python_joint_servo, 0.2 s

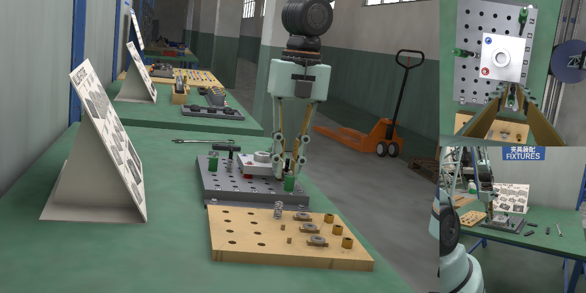R joints -17 39 121 0 20 106, 650 190 64, 0 0 -100, -100 0 0, 24. Torso joints 161. Camera 944 1317 351, -12 -97 -22, -99 10 10
arm.servo_j([-0.295, 0.687, 2.112, 0.008, 0.341, 1.857])
arm.gripper.move(0.024)
torso.move(0.161)

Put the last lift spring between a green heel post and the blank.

arm.servo_j([-0.294, 0.642, 2.106, 0.007, 0.393, 1.856])
